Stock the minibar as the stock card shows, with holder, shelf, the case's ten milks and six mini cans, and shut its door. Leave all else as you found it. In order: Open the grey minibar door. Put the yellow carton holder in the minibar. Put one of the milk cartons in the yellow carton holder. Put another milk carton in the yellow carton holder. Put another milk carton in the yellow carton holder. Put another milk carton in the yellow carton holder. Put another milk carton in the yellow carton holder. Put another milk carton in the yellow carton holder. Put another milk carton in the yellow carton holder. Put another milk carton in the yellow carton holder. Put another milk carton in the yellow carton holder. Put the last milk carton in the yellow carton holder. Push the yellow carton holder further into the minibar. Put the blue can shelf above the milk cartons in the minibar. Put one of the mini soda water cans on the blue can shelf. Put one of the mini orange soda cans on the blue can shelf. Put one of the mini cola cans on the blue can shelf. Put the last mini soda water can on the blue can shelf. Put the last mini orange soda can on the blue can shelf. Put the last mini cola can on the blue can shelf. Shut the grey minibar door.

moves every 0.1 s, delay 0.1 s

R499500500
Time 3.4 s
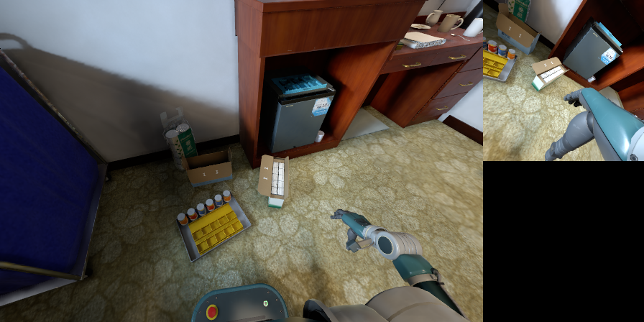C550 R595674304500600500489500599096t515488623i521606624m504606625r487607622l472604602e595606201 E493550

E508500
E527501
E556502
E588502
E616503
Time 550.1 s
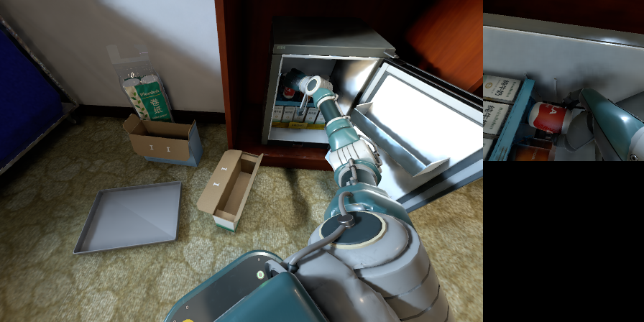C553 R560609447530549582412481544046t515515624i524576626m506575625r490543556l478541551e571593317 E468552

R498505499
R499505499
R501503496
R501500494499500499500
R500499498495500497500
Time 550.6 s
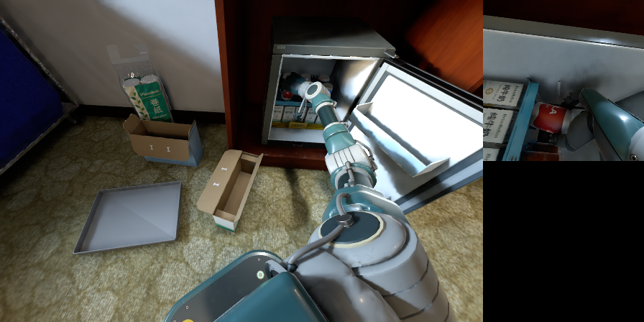C553 R559612447527548583413476542046t515515624i524576626m506575625r490543556l478541551e570595316 E468552

R497500504490500495500
R496501507488500494500
R496501507489500494500
R497500504493500497500
R499500501497500499500
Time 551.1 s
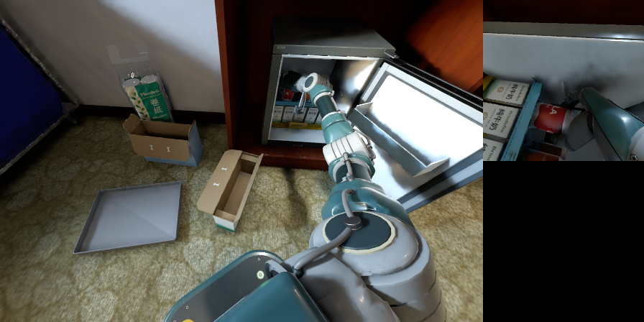C553 R558613449531559575411490545046t514515624i524576626m506575625r490543556l478541551e567588322 E468552

Rt503524495
hold
Rt502518497i500490498m500492498
R502500498t501506500i500497500m500497500
R503500497t500499500i500501500m500501500
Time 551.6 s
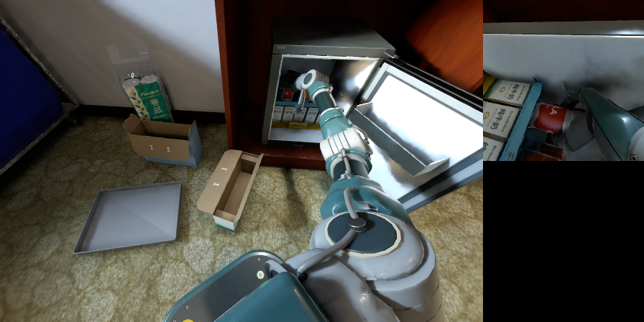C553 R558614449532560573411492545046t514515624i524576625m506576625r490543556l478541551e565587323 E468552

R503500497t500499500i499501500m500501500
Rt500498500i500502500m500501500
Rt500497500i500502500m500502500
Rt501495500i500505500m500506500r500499501l500499501
Rt501494500i500508500m500510499r500497503l501498503
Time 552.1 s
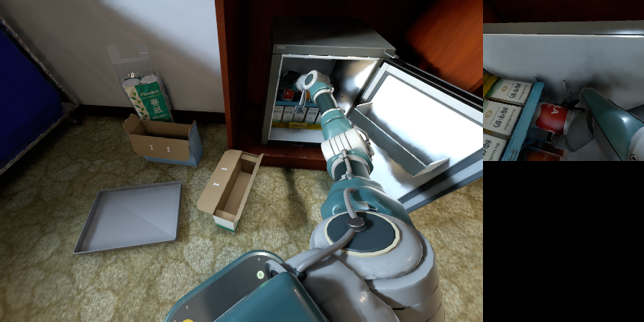C553 R559614449532560573411492545053t513512624i524580626m506579626r490543556l478541551e566587323 E468552

R500497497t501496500r500498506l501498505
R498494487t501498500i500503500m500503500r500499504
R497492475500501500500r500500503
R497492464501504498500i500499500m500498500r500500502l500501503
R495492459502508495500r500500502l500500504
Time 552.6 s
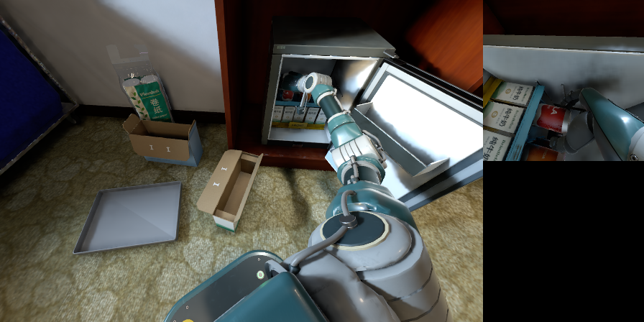C553 R558612441533560573412492547065t515507624i524587626m506588626r490540562l479539556e573589318 E468552

R493493458503511494500r500500502
R493494459504514493500r500500502
R496493457505516492500r500500502
R498492450505516492500r500500502e504526474
R500492444504514493500e506524471
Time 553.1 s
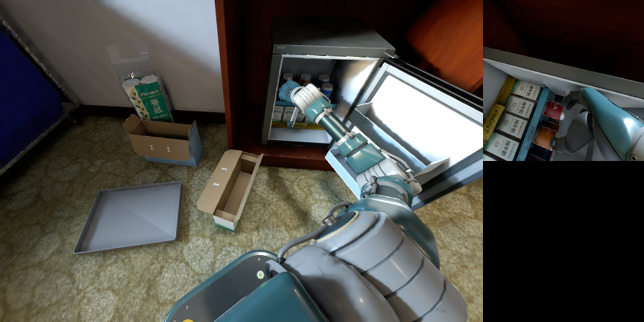C553 R556608418557549566425499566064t515507624i524586626m506586625r490540565l478539559e587594302 E468552

R502493440502509495500e513515467
R504493439e517510462
R504493439
R504494445
R504497467
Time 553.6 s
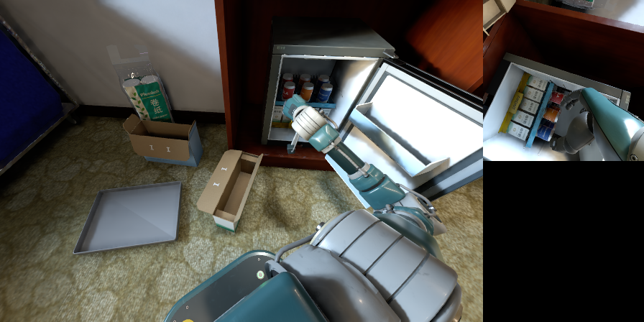C553 R557604386565544562431501572064t515507624i524586626m506586625r490540566l478539560e594603283 E468552

R502499489
R501500499
R500500500500501500500
hold
hold
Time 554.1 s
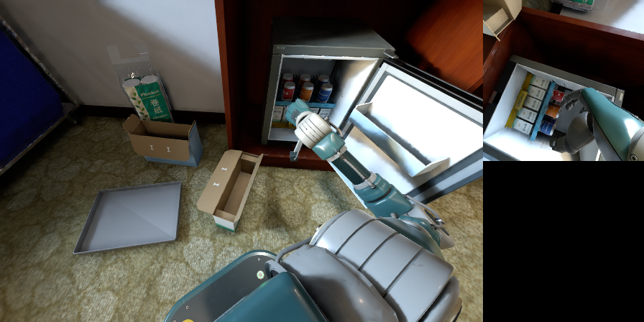C553 R558603381566544561432501573064t515507624i524586626m506586625r490540566l478539560e595604277 E468552

hold
hold
R500500500
hold
R500500500
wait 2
R497501497498499500500
R483508483490495502500
R468515468481491503500
R461519461477489504500
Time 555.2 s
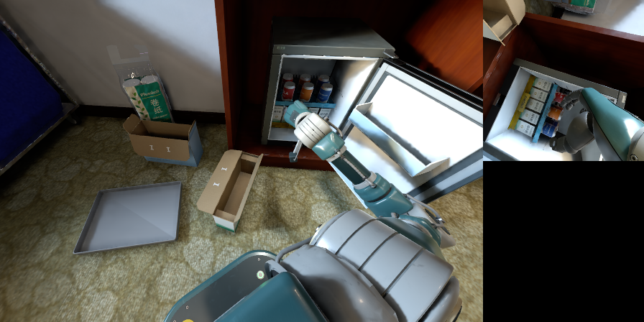C553 R555606378564549560430505571064t515507624i524586626m506586625r490540566l478539560e596603277 E468552

R460520460476488504500
R460520460476488504500
R460520461476489504500
R459520461475489505500
R459520461475488505500
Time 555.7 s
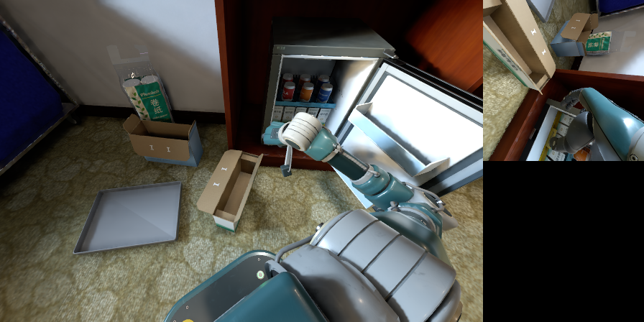C553 R533618357548576545416525548064t515507624i524586626m506586625r490540566l478539560e596598285 E468552

R460521462475488504500
R460521462476489504500
R459521462476489505500
R458522463475488505500e468527511
R458522463475488505500e464531507
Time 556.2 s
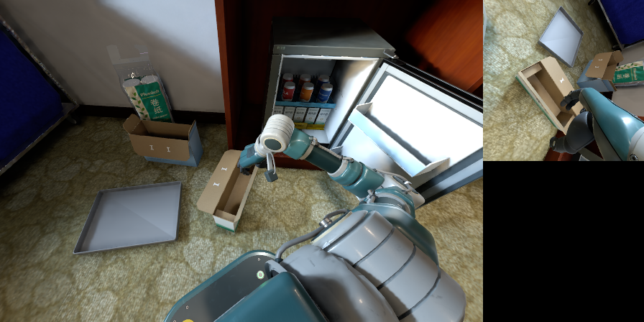C553 R510630336534593515407532515064t515507624i524586626m506586625r490540566l478539560e587601296 E468552

R461520465478489505500
R476512478486494503500
R492504492495498501500
R499500499
hold
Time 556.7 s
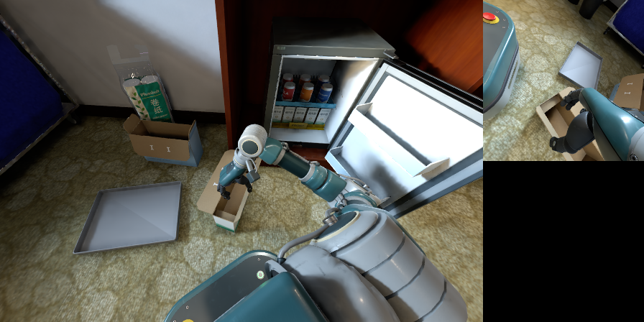C553 R495639321528595490404527491064t515507624i524586626m506586625r490540566l478539560e573612299 E468552

hold
Rt516506501i500509499m500504501r500500501
Rt543531494i501523495m500518501r499500517l500499506
Rt555556478i502547480m499540496r496527549l496508530
Rt539574460i502546474m498556481r493578547l487542544
Rt504571454i501529480m498547476r493599518l479573526
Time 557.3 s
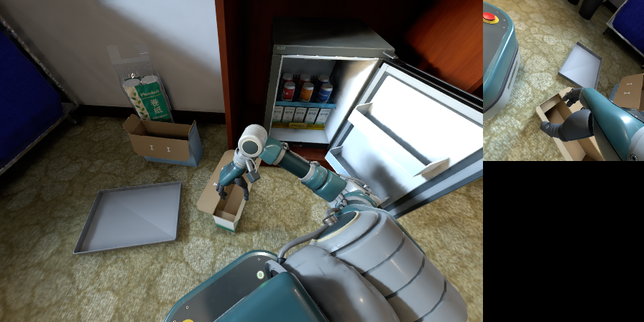C553 R494638321528596490404527491061t555532620i525610621m506605627r490540586l480538569e573612299 E468552

Rt485547468i501513489m499527481r496577488l483575497
Rt489518488i501505495m500506495r499533482l494539489
Rt494502501i501499501m500490508r500509492l500511493
Rt495492511i502489510m500445523r501478513l501493505
Rt487486516i502478516m500401498r505423512l508458512
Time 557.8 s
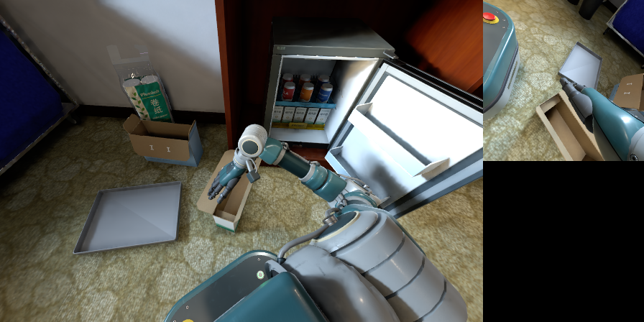C553 R494638321528596490404527491029t562600576i527641601m505648607r483640603l459615593e573612299 E468552

Rt477482516i502475516m501404457r507399474l516426489
Rt476487508i501482510m502442442r506425445l516431461
Rt483491505i501492503r503471444l514464454
Rt493498498i500499499l507494472
Ri500502498m500500494l501500492
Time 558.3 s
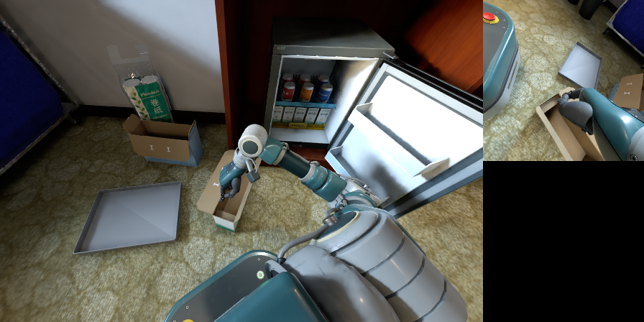C553 R494638321528596490404527491000t534581594i528608623m505539571r490537568l477536566e573612299 E468552

R499504500t499499500i500503498m500501495l500501495
R498523500t500499500i501503498r500500499l500501496
R496543500t500498500i501503498l500501497
R495552500i501504497
R495551500t500499500i500504497
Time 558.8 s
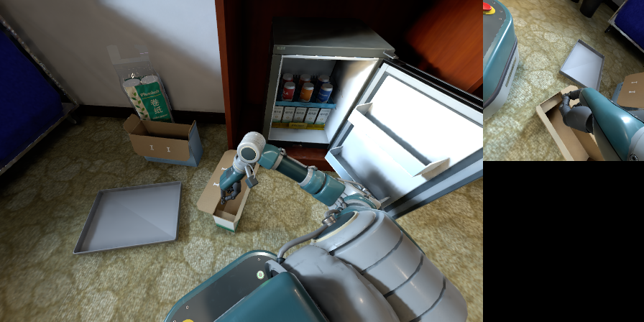C553 R494648321528595490404527491000t533579595i528606624m505540564r490538559l478538555e573614296 E468552

R496541500501500501500i500504497
R498530499i500504497
R499522500i501504497
R499517499i501504497e497506492
R498510495i501504497e498506493
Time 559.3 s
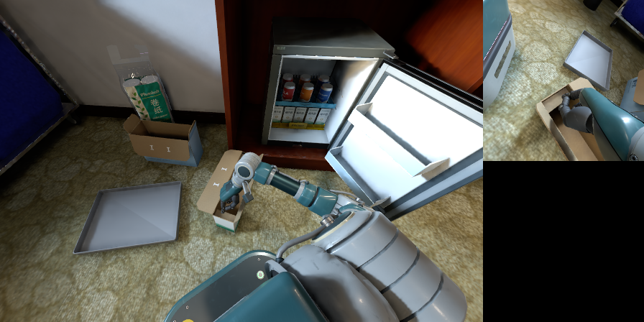C553 R492669322528596490404527491000t533578594i528606624m505540564r490538559l478538555e572619291 E468552

R497504491
R499501488i500504497
R501500486i501504497
R503500485500500499500i501505496
R505500485
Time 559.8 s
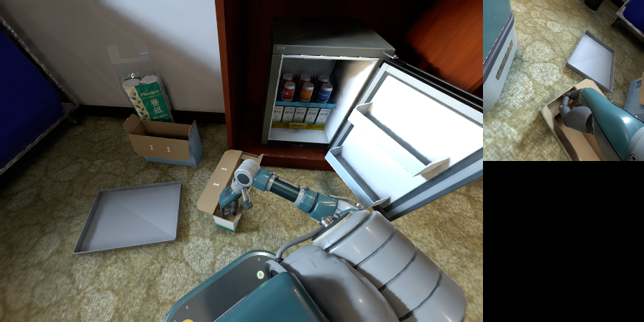C553 R491672317527596491404527491000t533578594i527606624m505540564r490538559l478538555e572621287 E468552

R506500485i502504495
R506500485
R505500485500500498500i502502498
R505499486i502505497
R503499491i502500500
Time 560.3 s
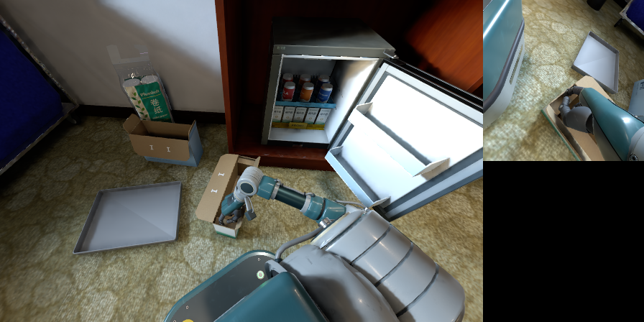C553 R494672309529595490404528492000t533578594i528611619m505540564r490538559l478538555e576620284 E468552

R501498498i501498501
R502490504499499500500i501497502
R503478508i500499501
R501459507i499499502
R500442503e500490517
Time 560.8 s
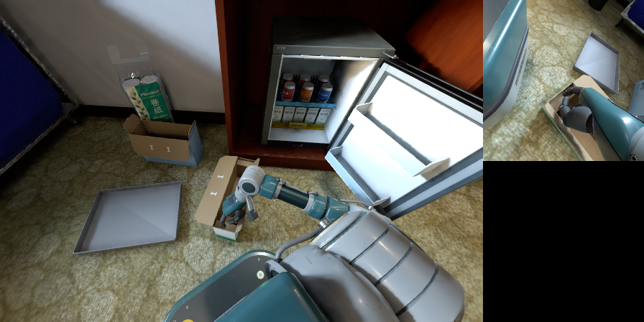C553 R496667309529595490405529491000t533578594i530611619m505540564r490538559l478538555e578618285 E468552

R500434500i499498502e497490520
R501437499i500499501e494490523
R501461500500500499500
R500486500
hold
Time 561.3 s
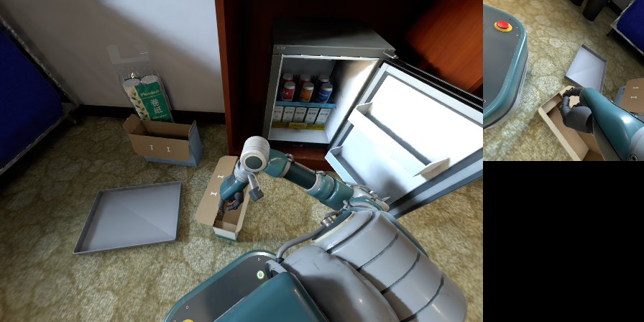C553 R496638309529595490405528491000t533578594i529610621m505540564r490538559l478538555e577613295 E468552

hold
hold
R500497499e501497499
R500491499e501491499
R500485499e501485499
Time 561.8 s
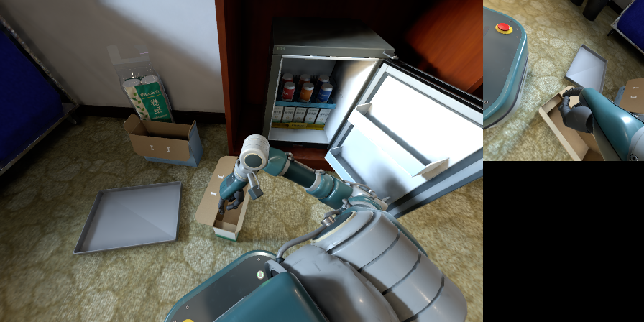C553 R496637309530595490405529491000t533578594i529610621m505540564r490538559l478538555e576613295 E468552

R499481500e500481500
R499476500e500479501
R500474500e500478501
R500476499e501478501
R500478499e501479500
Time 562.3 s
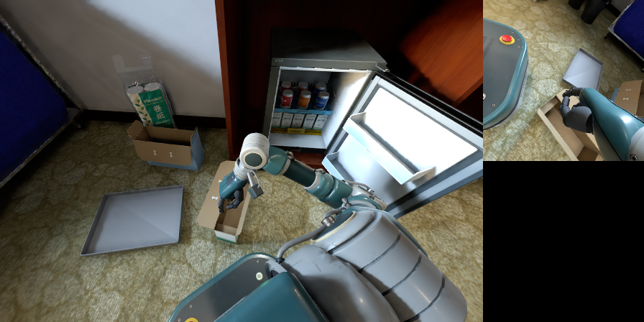C553 R496636309529595490405529491000t533578594i529610621m505540564r490538559l478538555e576614296 E468552

R500479499e501479500
R500480500e501480499
R500480500e501480499
R500479500e501479499
R500479499e501478499
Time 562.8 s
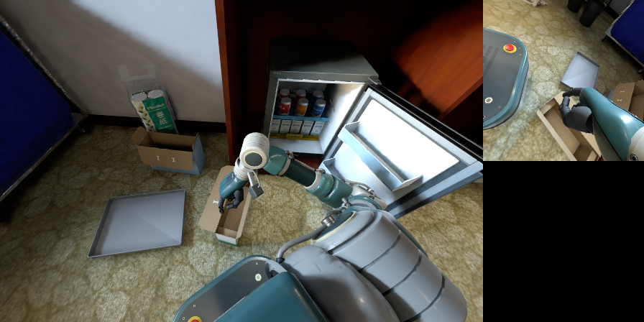C553 R496636309530595490405529491000t533578594i529610621m505540564r490538559l478538555e576614296 E468552

R500480499e501479499
R499480499e501480499
R499479499e501479500
R500478500e501479500
R500479500e501479499
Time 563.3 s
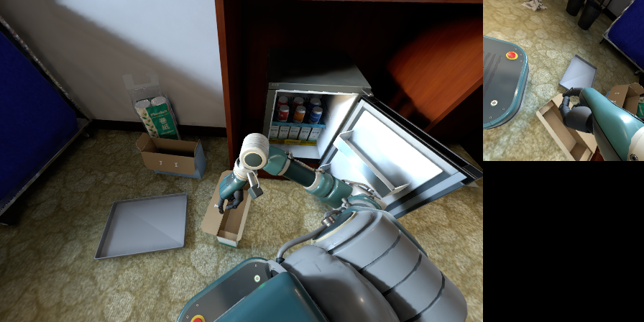C553 R496636309530595490405529491000t533578594i529610621m505540564r490538559l478538555e576614296 E468552

R500480499e501479499
R500482499e502480498
R500487499e502482497
R499493499e502489497
Re501497499
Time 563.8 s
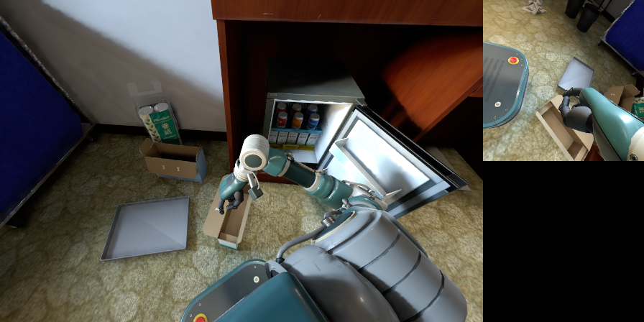C553 R496638309530595490405529491000t533578594i529610621m505540564r490538559l478538555e576613295 E468552

R500499500
hold
hold
R503497502501501500500
R520487514503507502500
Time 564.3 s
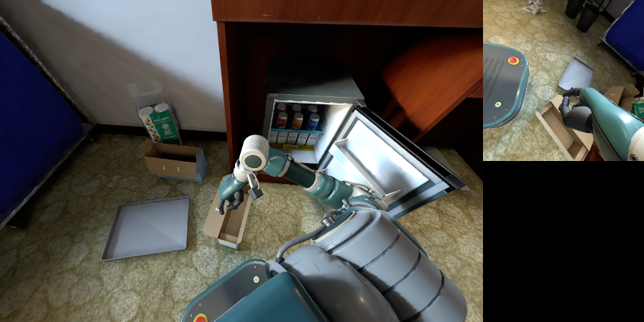C553 R496637309530595490405529491000t533578594i529610621m505540564r490538559l478538555e576613295 E468552

R539476527504512505500e541473484
R548471533505514506500e542473476
R548471534505515505500e532482472
R548471534506515504500e520493472
R548471534506515505500e510501475
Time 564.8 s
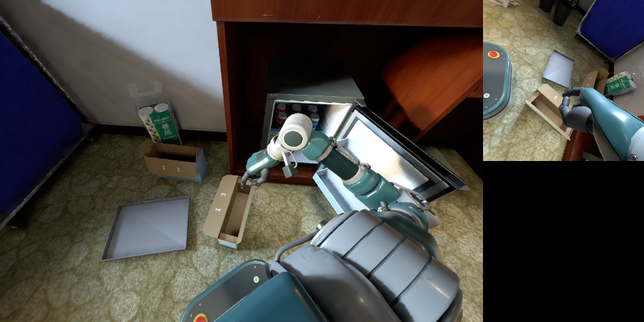C553 R517624325519598492403520516000t533578594i529610621m505540564r490538559l478538555e593603286 E468552

R549471534505515505500e505505481
R549471534505516504500
R550473531505516504500
R551475527505515505500
R552477523506515505500
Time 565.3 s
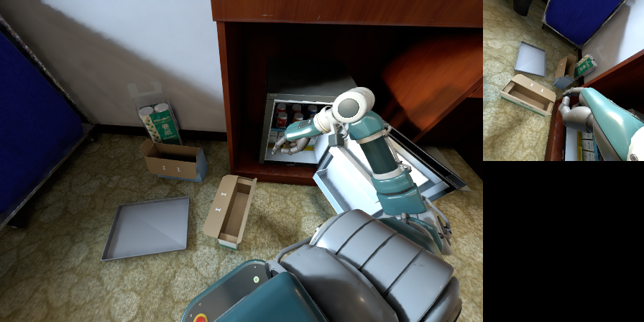C553 R544609342507600499411507544000t533578594i529610621m505540564r490538559l478538555e595604277 E468552

R554480519506515504500
R556483514505514504500
R557486509504513504500
R559490504504513504500e508495485
R560492500504512503500e510493483
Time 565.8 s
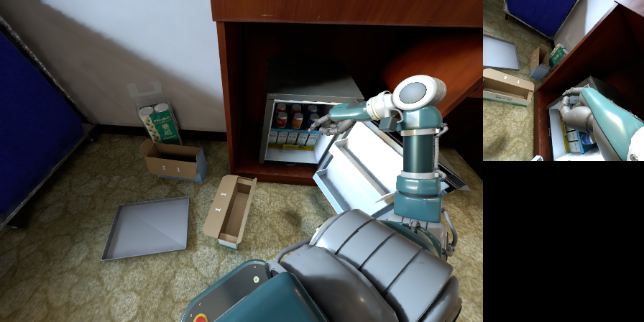C553 R573599351498600508425493566000t533578594i529610621m505540564r490538559l478538555e595606273 E468552

R562494495504512503500e505498487
R563496491504512503500e501501490
R564498488504512503500e502500491
R565500487504512504500
R565501486504512504500
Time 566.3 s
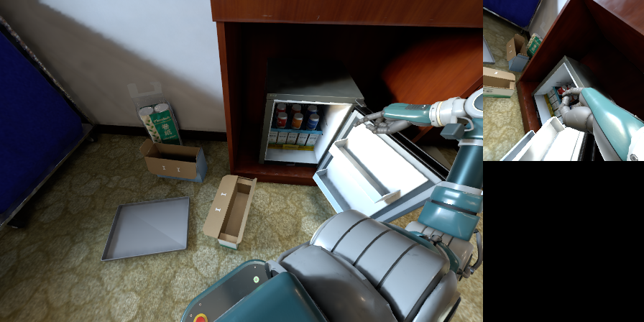C552 R607597347494598517442483580000t533578594i529610621m505540564r490538559l478538555e598604266 E468552

R565500486504512503500
R565500486503512503500
R564500486503511504500
R564500486504512503500
R560501487504511503500
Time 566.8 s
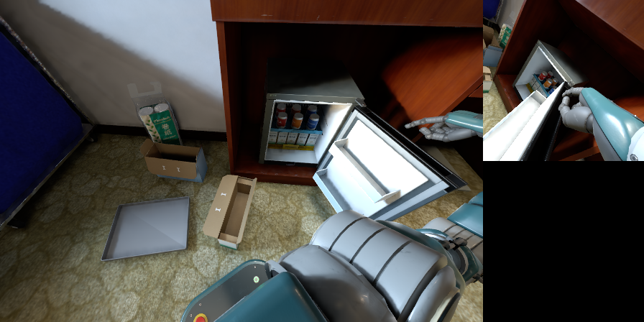C552 R643596340490596526463472588000t533578594i529610621m505540564r490538559l478538555e602598266 E468552

R537501492502507501500
R511501497
R500501499499501499500
hold
R499503500
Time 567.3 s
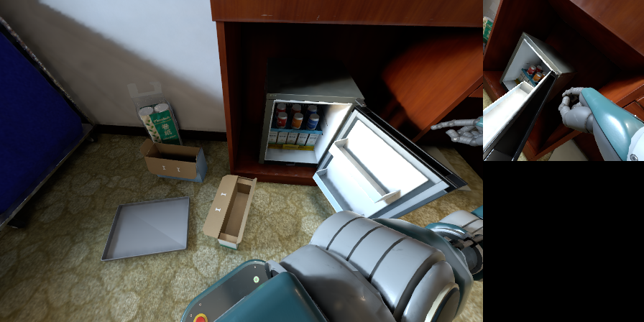C552 R656596337490595530471469590000t533578594i529610621m505540564r490538559l478538555e605591267 E468552

R501518501
R504534502
R503539501
R497534499
R483522494501501500500
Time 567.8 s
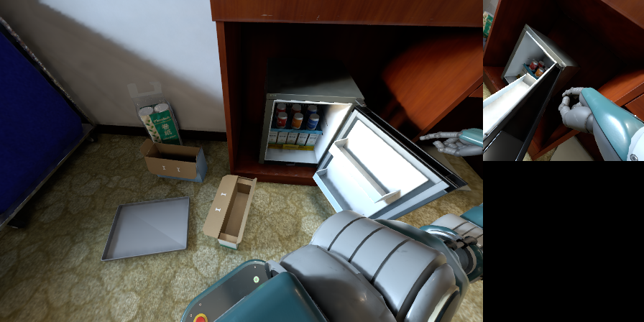C552 R657610337490595529471469591000t533578594i529610621m505540564r490538559l478538555e604594266 E468552

R469511490501502500500
R458504488501503500500
R452501488501503501500
R451500491502504501500
R450501495502504501500
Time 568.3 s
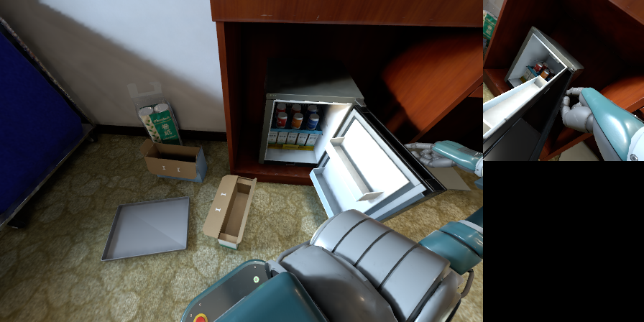C552 R638615332492595532476467591000t532578594i529609622m505540564r490538559l478538555e592612258 E468552

R448501499502505501500
R446501503503505501500
R446502508503505501500
R448503513502505501500i501502499
R450505518502505501500
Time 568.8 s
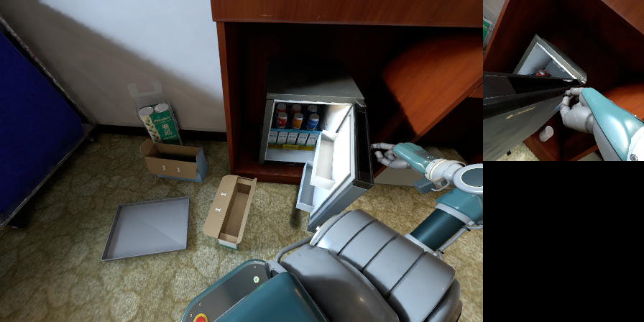C552 R610616334495593537486463592000t533578594i528609622m505540564r490538559l478538555e573628252 E468552

R451506522503505501500
R454506527503505501500
R457507530502505500500e468511514
R462507533502505500500e469509517
R467506534503505500500e471507519
